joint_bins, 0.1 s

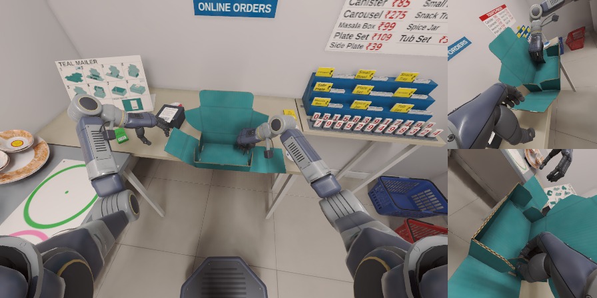R joints 28 48 -53 72 60 -69 -60, 591 -98 896, 26 -6 -96, 24 97 0, 0, tips 15 41 123, 19 54 123, 3 51 124, -12 51 120, -28 53 109. L joints 24 47 0 75 49 -106 -63, 559 263 1001, 10 -13 -99, -50 85 -17, 60, tips 15 -9 124, 21 -84 125, 4 -85 125, -13 -85 121, -28 -87 109. Torso joints 613. Base. Head 0 50. Camera 109 1 1470, 64 0 -77, 0 -100 0

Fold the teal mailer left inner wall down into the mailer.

128 128 128 128 128 128 128 0 128 128 128 128 128 128 128 128 128 128 128 128 128 128 128 133 122 132 123 129 135 120 161 128 128 128 128 128 128 128 128 128 128 128 128 128 128 128 128 128 128 128 128 128
